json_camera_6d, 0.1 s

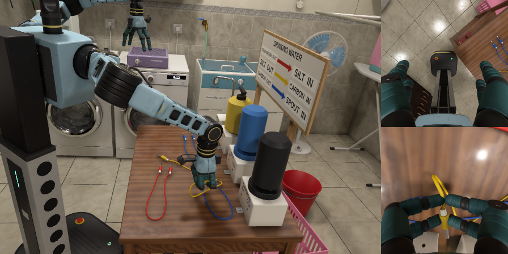R 38 202 965, -8 89 46, -23 -46 86, 0, tips 19 -7 107, 19 8 107, -19 11 107, -19 -11 108. L -253 -382 1338, -8 89 45, 81 32 -49, 112, tips 19 66 131, 19 -66 131, -19 -66 131, -19 66 131. Base. Camera 652, 8 -89 -45
{"right": {"position": [0.038, 0.202, 0.965], "rotation": [-0.971, 0.038, -0.237, -0.227, -0.462, 0.857], "gripper": 0.000, "thumb": [0.019, -0.007, 0.107], "index": [0.019, 0.008, 0.107], "middle": [-0.019, 0.011, 0.107], "ring": [-0.019, -0.011, 0.108]}, "left": {"position": [-0.253, -0.382, 1.338], "rotation": [0.576, -0.323, 0.751, 0.813, 0.320, -0.486], "gripper": 0.112, "thumb": [0.019, 0.066, 0.131], "index": [0.019, -0.066, 0.131], "middle": [-0.019, -0.066, 0.131], "ring": [-0.019, 0.066, 0.131]}, "base": [0.000, 0.000, 0.000]}

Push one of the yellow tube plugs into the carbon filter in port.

{"right": {"position": [0.074, 0.231, 0.950], "rotation": [-0.998, -0.061, -0.028, 0.003, -0.449, 0.894], "gripper": 0.001, "thumb": [0.019, 0.005, 0.098], "index": [0.019, -0.009, 0.092], "middle": [-0.019, -0.005, 0.092], "ring": [-0.019, 0.006, 0.092]}, "left": {"position": [-0.252, -0.382, 1.338], "rotation": [0.576, -0.322, 0.751, 0.813, 0.320, -0.486], "gripper": 0.112, "thumb": [0.019, 0.066, 0.131], "index": [0.019, -0.066, 0.131], "middle": [-0.019, -0.066, 0.131], "ring": [-0.019, 0.066, 0.131]}, "base": [0.000, 0.000, 0.000]}
